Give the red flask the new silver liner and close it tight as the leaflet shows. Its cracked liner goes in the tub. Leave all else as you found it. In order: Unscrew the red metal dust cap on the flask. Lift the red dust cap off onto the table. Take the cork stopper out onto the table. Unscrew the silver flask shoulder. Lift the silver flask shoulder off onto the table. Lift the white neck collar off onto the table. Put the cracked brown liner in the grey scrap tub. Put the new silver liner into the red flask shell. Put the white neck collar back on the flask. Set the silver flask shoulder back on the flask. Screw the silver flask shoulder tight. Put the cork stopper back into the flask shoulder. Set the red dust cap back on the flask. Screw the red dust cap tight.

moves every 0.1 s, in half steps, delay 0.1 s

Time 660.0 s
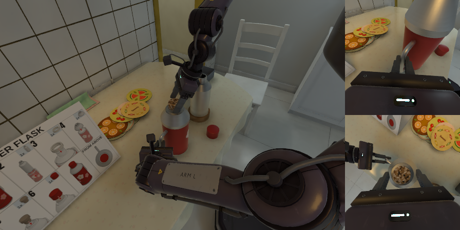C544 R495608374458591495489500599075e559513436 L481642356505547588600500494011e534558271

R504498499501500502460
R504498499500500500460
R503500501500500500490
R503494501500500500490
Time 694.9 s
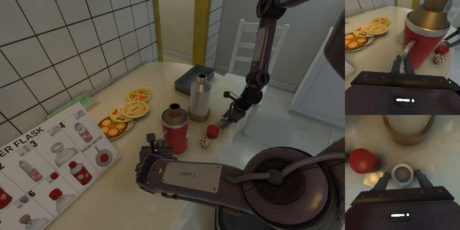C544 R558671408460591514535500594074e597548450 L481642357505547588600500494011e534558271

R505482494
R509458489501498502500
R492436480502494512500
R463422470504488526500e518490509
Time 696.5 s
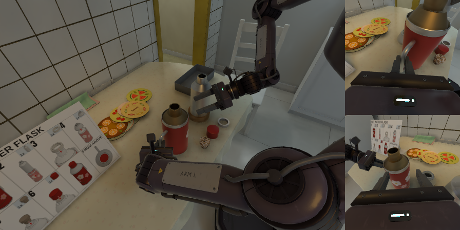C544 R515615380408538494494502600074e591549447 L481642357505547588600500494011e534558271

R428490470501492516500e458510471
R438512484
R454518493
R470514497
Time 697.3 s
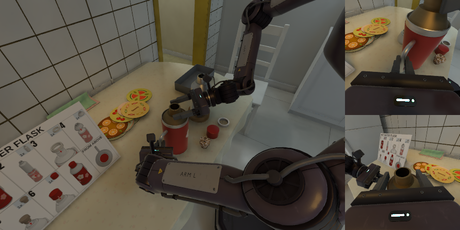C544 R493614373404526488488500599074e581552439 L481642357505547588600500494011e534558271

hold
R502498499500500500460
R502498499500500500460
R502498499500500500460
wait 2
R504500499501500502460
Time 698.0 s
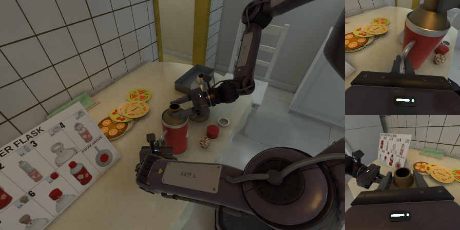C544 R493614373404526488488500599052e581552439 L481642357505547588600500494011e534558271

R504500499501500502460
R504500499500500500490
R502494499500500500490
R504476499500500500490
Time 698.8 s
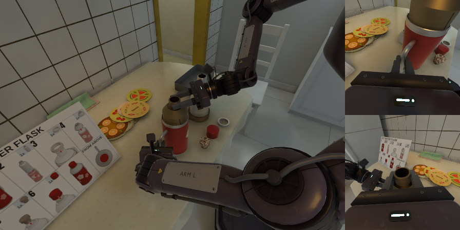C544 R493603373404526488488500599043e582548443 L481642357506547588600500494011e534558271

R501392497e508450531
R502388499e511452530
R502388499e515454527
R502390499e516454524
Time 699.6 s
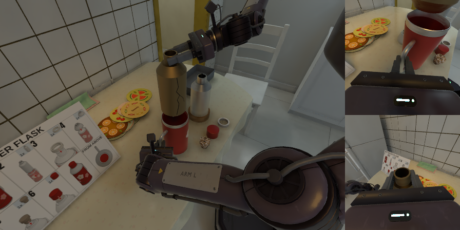C544 R491561376405530489487497599042e589527456 L481642357505547588600500494011e534557271

R458470559517498482500
R456478566521498481500
R460492580524498478500
R468506592525498473500
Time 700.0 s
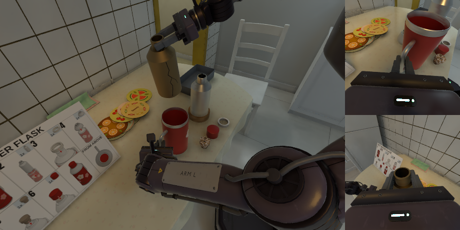C544 R481555390411544492484486598042e591518458 L481642357506547588600500494011e534557271

R484528597528498470500
R502550594532496467500
R519566586532496467500
R529572579530498470500e491496499
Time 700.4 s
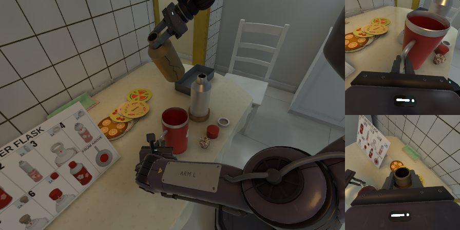C544 R478564411424565502476469592042e590514458 L481642357506547588600500494011e534557271

R534576575527498473500e495498497
R537578570525496473500e495504497
R540580569525496473500e492508496
R540578569526498475500
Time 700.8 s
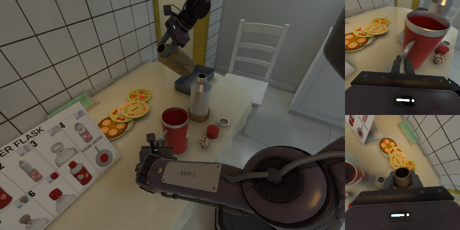C544 R484582428438577514466457584042e591514458 L481642357506547588600500494011e534557271

R538576570526498475500
R538576568525498473500
R538576568525498473500
R538574570525498473500
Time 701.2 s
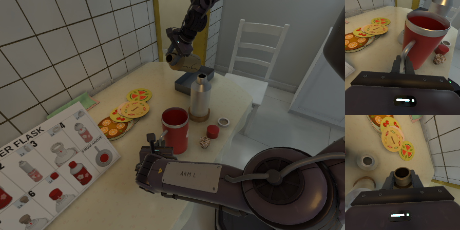C544 R492600444453584528456450575042e590517458 L481642357506547588600500494011e534558271

R540574567525498473500
R540572569526498475500
R540572569526498475500
R538572570525498473500
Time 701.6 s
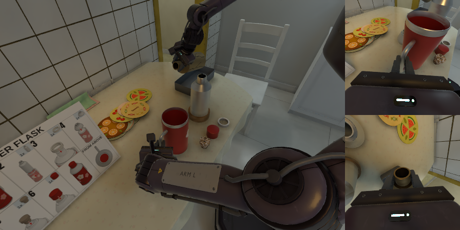C544 R500617460468585543444447564042e586521456 L481642357506547588600500494011e534558271

R538570568525498473500
R537566564524498476500
R531552551521498481500
R521534535515500487500
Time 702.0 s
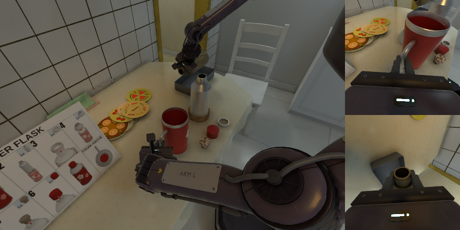C544 R507633475482581556433448554042e579527451 L481642357506547588600500494011e534558271

R514514517510500491500
R507500502505500496500
hold
hold
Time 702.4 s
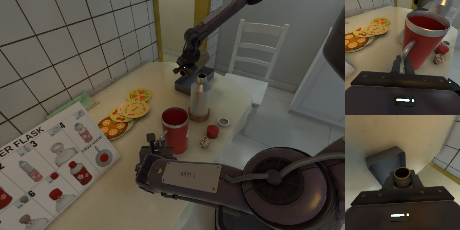C544 R509637479486579560431449551042e576531448 L481642357506547588600500494011e534558271

R501496497503500497500
hold
hold
hold
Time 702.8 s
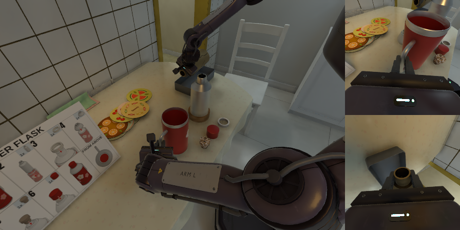C544 R509637479486579560431449551042e576531448 L481642357506547588600500494011e534558271

hold
R504494499504500499500
R507502502502500499500
R512520513499496503500
R518538524495494506500
R521554527494494506500
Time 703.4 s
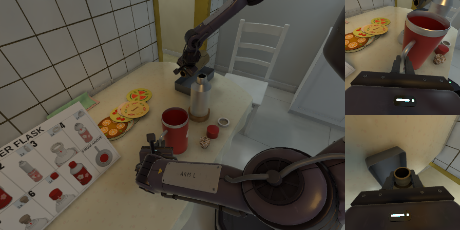C544 R510639480485579559431449551042e577531448 L481642357506547588600500494011e534558271

R520562523495494506500
R512562511499496503500
R504552501
R500536494
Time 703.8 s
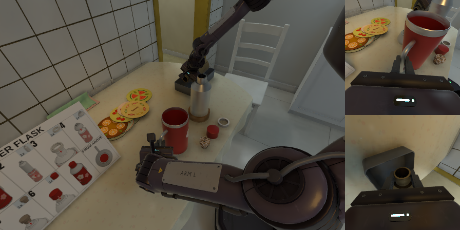C544 R513653486479582554431449551042e579538447 L481642357505547588600500494011e534558271

R503524495
R503518497
R504512499
hold
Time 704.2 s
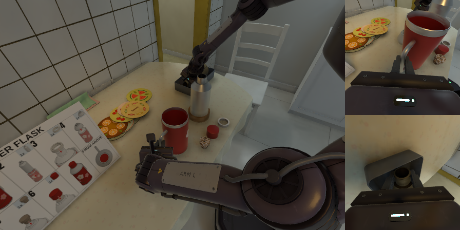C544 R513661485479582554431449551042e576544442 L481642357506547588600500494011e534558271

hold
R503496497
hold
R503498497499500503518
hold
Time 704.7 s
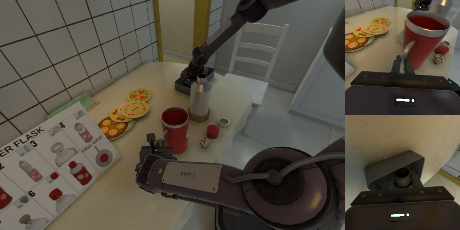C544 R513662485479581554431448550042e575545441 L481642357505547588600500494011e534558271

hold
hold
hold
hold
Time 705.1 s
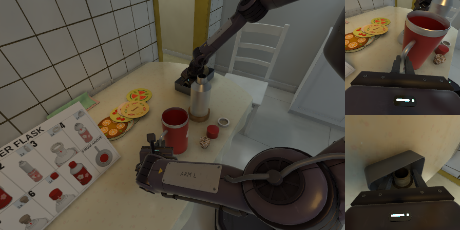C544 R513662485478581554431448550061e576545441 L481642357505547588600500494011e534558271

R504486492
R507468483
R513448473500502500500
R516432464497506503500
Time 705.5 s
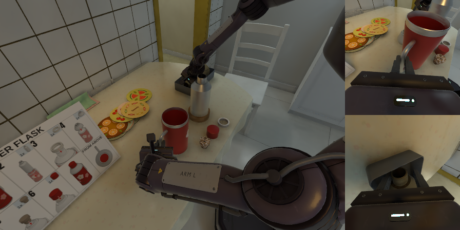C544 R514659484478581554431448551060e577542444 L481642357506547588600500494011e534558271

R518422457490514507500
R519416452483526514500e537448537
R519412448478534517500
R521410447475536520500
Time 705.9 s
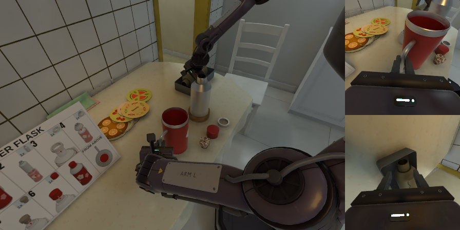C544 R517643475479584550441448562060e585530453 L481642357505547588600500494011e534558271

R521410447475538520500
R521410447475538520500
R518412444473540521500
R521416439471544522500
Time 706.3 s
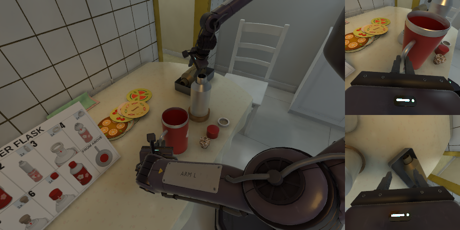C544 R521624463478589540468455583060e598522460 L481642357505547588600500494011e534558271

R523420434471544522500
R526426429473542521500
R527436420475540520500
R531448411474536518500
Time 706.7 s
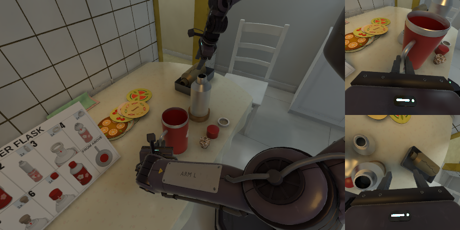C544 R526606450473592528504472596060e608517462 L481642357505547588600500494011e534558271

R533466406474536518500
R531482404473540521500
R522502422478534517500
R505522456488516508500
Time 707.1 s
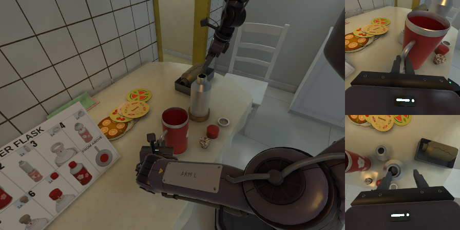C544 R533598430465592519534494594060e613516462 L481642357505547588600500494011e534558271

R497528484
R497516497500500500500
hold
R503496497
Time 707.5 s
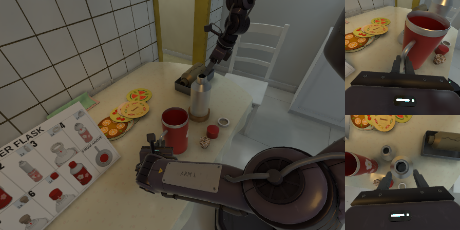C544 R533603425464592517541500591060e611517462 L481642357505547588600500494011e534558271

hold
hold
hold
R490520501500500500512e484502501
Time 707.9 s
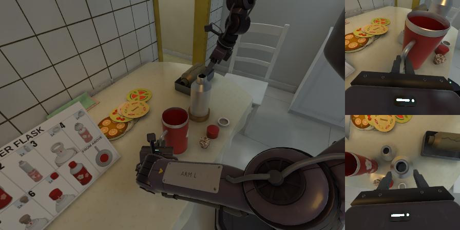C544 R533603425463591517541500591060e611517462 L481642357505547588600500494011e534558271

R482542502
R480546502
R484542501
R488534502501500502500
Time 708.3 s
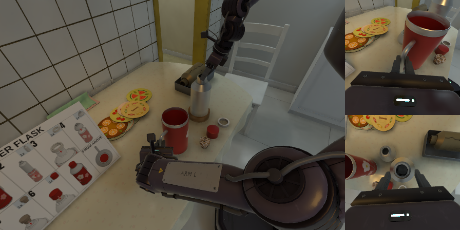C544 R530610425464592517541500591073e607519462 L481642357505547588600500494011e534558271

R492526502
R496512501
hold
hold
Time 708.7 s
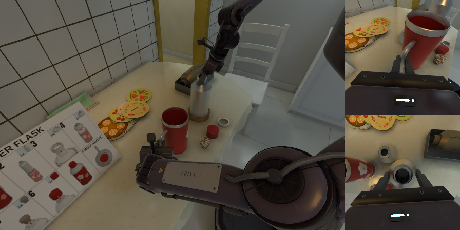C544 R527616426463591517541500591072e605521461 L481642357505547588600500494011e534558271

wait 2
R501498497500500500460
R503498497500500500460
R503498497500500500460
hold
R501498497500500500460
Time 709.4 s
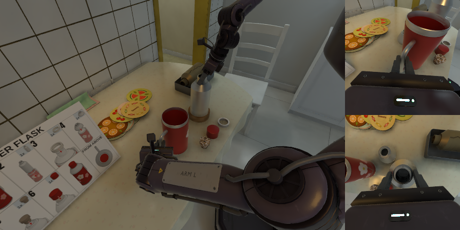C544 R527616426463591517541500591051e605521461 L481642357505547588600500494011e534558271

R501498497500500500460
R501498497500500500490
R501498497500500500490
R501488497500500500490
R501468497
R501442497501498502500
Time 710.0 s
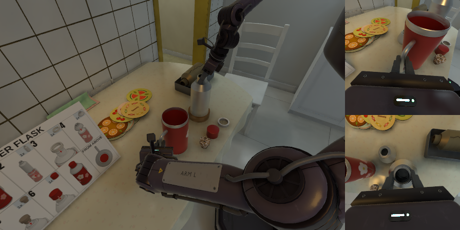C544 R527616426463592516541500591043e605521461 L481642357505547588600500494011e534558271

R503418497
R501402497501494502500
R501396497501488502500
R500394494501484502500
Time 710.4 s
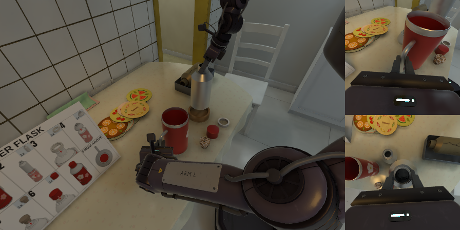C544 R527600426463592515539500592043e609517462 L481642357505547588600500494011e534558271

R498394492501484502500
R491398484501484502500
R481404466501482502500e461476497
R468420443501480502500e437466492 Le499500511
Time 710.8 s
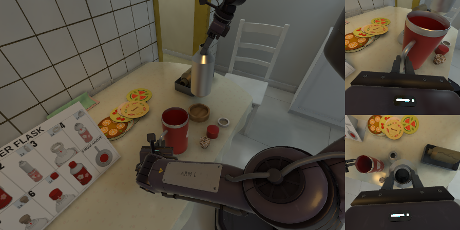C544 R527577425461592511527501596043e611512462 L481642357505547588600500494011e534558271

R456438426501478502500e420458485
R450458415501478502500e413448477
R447472412501480502500e410446467
R447484410500482500500e415440462
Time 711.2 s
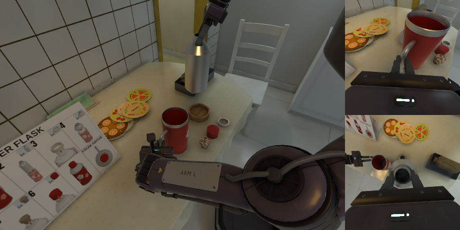C544 R518564410460591504512501599043e596503460 L481642357506547588600500494011e534558272

R449492409500482500500e416440451
R449494411501482502500e421456447
R449494409501480502500e422476445
R452496412500482500500e425488442
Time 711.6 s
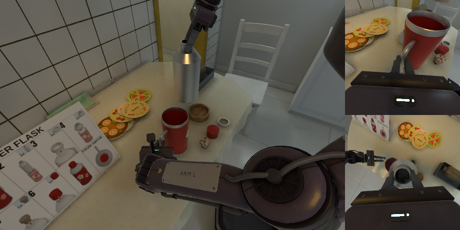C544 R505563391460591499498500600043e578491450 L481642357505547588600500494011e534558272

R454496418500488500500e434490443
R466504439499494503500
R487516471
R500518494
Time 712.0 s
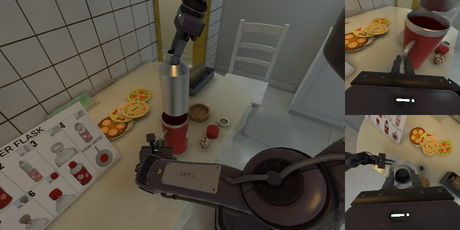C544 R495563374460592495488500599043e564489438 L481643357505547588600500494011e534558271

R505508503
R505500503500498500500
hold
hold
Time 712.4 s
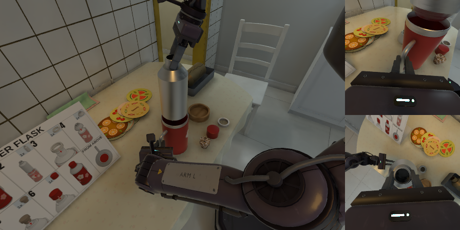C544 R495566373460591495488500599043e563490437 L481642356505547588600500494011e534558271

R504508501
R504518501
R504524501
R504524501
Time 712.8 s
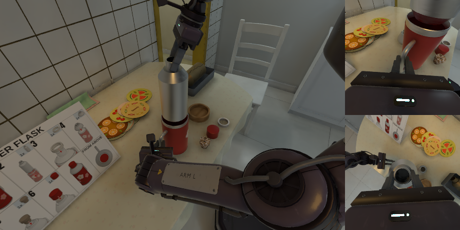C544 R495569373460591495488500599043e563492438 L481642356505547588600500494011e534558271

R504522499
R504520499
R504510499
hold
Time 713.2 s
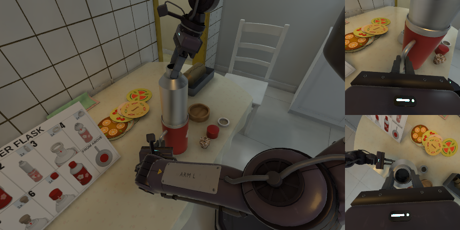C544 R495575373460591495487500599043e562494438 L481642356505547588600500494011e534558271

hold
hold
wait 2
R502524499
R504552499
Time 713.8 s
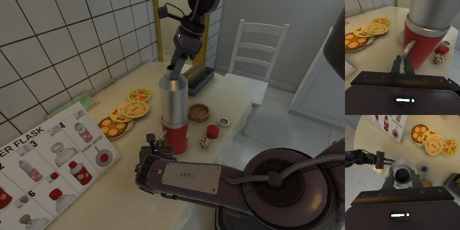C544 R495575374460591495488500599043e562495438 L481642356505547588600500494011e534558271

R504576499
R503588501e485542492
R504594501e481542487
R504590501
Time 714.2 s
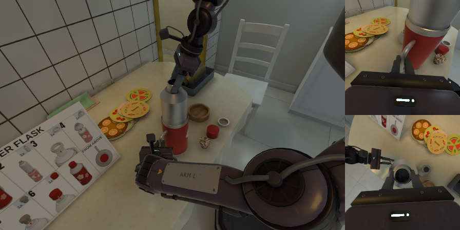C544 R495591374460591495488500599043e560502437 L481642356505547588600500494011e534558271

R506578498
R506564498
R504544499
R504530499
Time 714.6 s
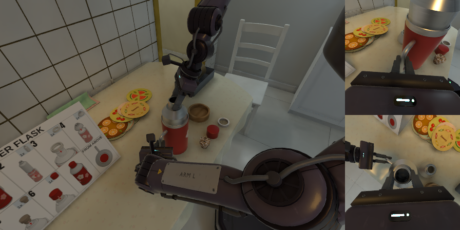C544 R495609374460591495488500599043e557511435 L481642356505547588600500494011e534558271

R504522499
R504518501
R503510501
hold
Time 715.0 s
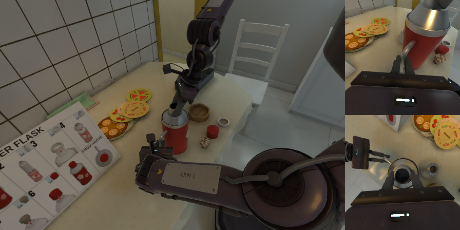C544 R495616374460591495488500599043e557515434 L481642356505547588600500494011e534558271

R504498499
hold
R502500499500502500537
hold
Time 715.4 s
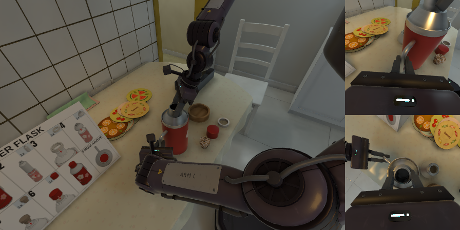C544 R495616374460591495488500599043e557515434 L481642356505547588600500494011e534558271

hold
hold
hold
hold
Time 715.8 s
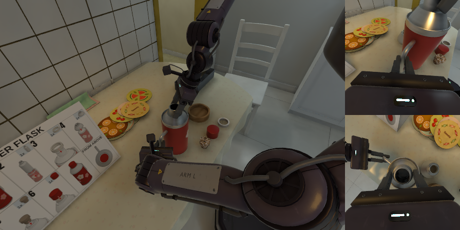C544 R495616373460591495488500599065e556515434 L481642356505547588600500494011e534558271

hold
hold
R504494501
R513476500
R526460502
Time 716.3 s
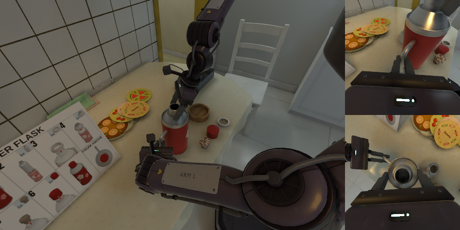C544 R495616374460591495488500599080e557515434 L481642356505547588600500494011e534558271

R552472505500504500500
R574496508500510500500e517496522
R586524509500514500500e516512518
R591542509500516500500e516526510
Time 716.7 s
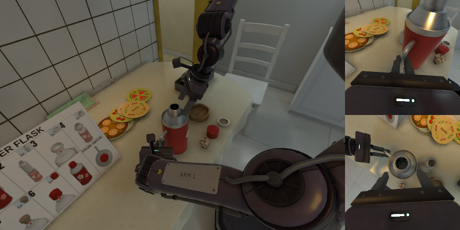C544 R505611375459591496492500600080e560512438 L481642356505547588600500494011e534558271

R592552511502516499500
R590554514501516497500
R588552519499516498500
R588552527500516500500
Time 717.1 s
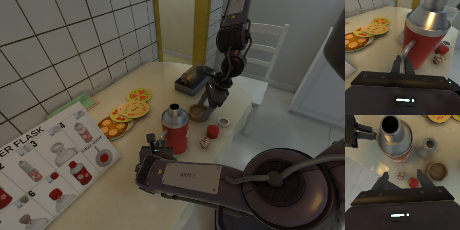C544 R524622377460592502504500600080e564519441 L481642356505547588600500494011e534558271

R586552534500516500500e544536528
R581552540500516500500e566542538
R578552547500516500500e585540545
R574554555500516500500e591530543
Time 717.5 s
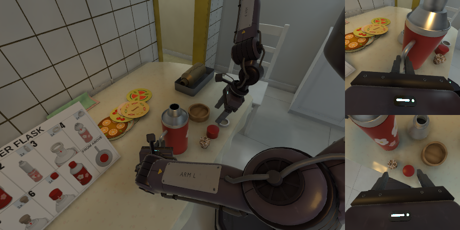C544 R543633385461592507517500599080e575528448 L481642356505547588600500494011e534558272

R571552560500514500500e586520534
R567552561500514500500e579516526
R558554559498516501500e569520514
R548558552498514501500e556524506
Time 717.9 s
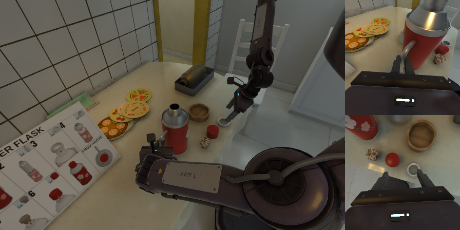C544 R558645398463592512528499596080e593533456 L481642356505547588600500494011e534558271

R523552535501508502500e535528498
R503540516e515526493
R497522505
hold
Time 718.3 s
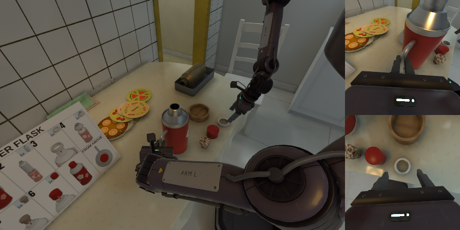C544 R564657406463592514535500594080e602539456 L481642357505547588600500494011e534558272

hold
hold
hold
hold
R492520500
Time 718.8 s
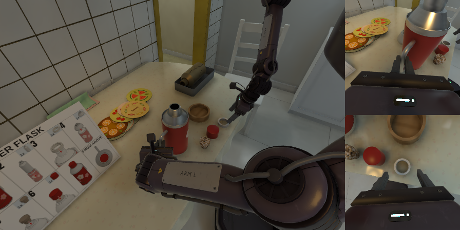C544 R564658406463592514535500594080e602539455 L481642357505547588600500494011e534558272

R484542503
R482548503
R482542503
R489534504
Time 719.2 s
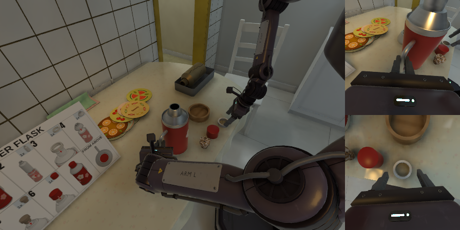C544 R561665407463592514535500594080e599544453 L481642357505547588600500494011e534558272

R492524502
R496512501
hold
hold
